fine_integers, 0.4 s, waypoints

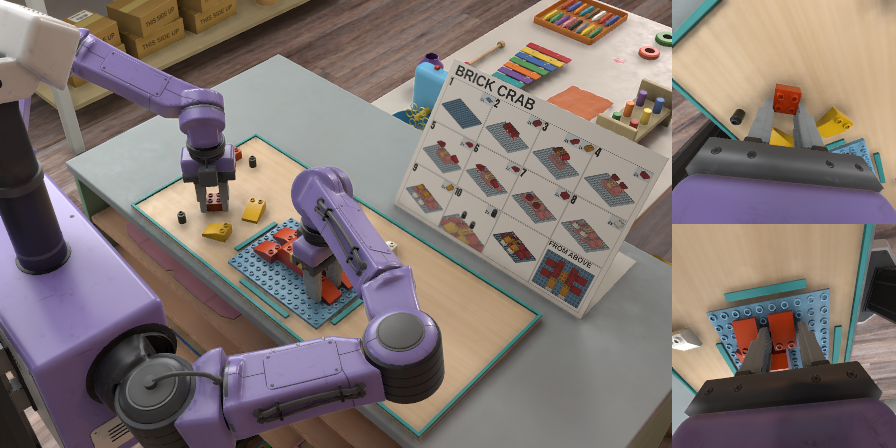R 443 -89 34, 0 0 -100, -99 -11 0, 38. L 422 213 29, 0 0 -100, 81 -58 0, 30. Base. Camera -112 -772 1004, 47 55 -68, 76 -65 0
44315,-8911,3432,-23350,20968,-6,3832,42189,21312,2912,-27938,-14342,23,3032,0,0,0

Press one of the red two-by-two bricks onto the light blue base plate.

44344,-9654,5536,-22943,21436,4,3832,41879,17863,7989,-28924,-12354,32,0,2,0,-1
